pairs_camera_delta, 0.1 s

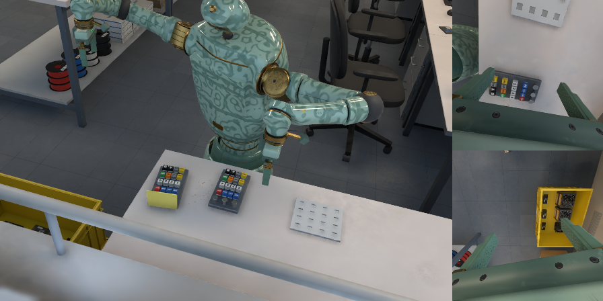R -529 -367 1647, -7 76 65, -5 64 -76, 110. L 137 58 1342, -6 75 65, -28 62 -74, 110. Base. Camera 1817, 7 -76 -65

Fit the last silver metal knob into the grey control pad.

done
